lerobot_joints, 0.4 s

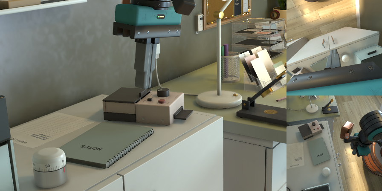R joints 9 5 89 7 81 3, 729 -79 208, 10 10 -99, 21 97 12, 0. Camera 342 572 404, 49 -82 -28, -87 -50 -5
{"j1.pos": 8.9, "j2.pos": 5.3, "j3.pos": 89.0, "j4.pos": 6.8, "j5.pos": 80.6, "j6.pos": 3.0, "grip.pos": 0}

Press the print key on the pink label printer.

{"j1.pos": 18.2, "j2.pos": 7.8, "j3.pos": 88.9, "j4.pos": 15.7, "j5.pos": 71.7, "j6.pos": 8.9, "grip.pos": 0}
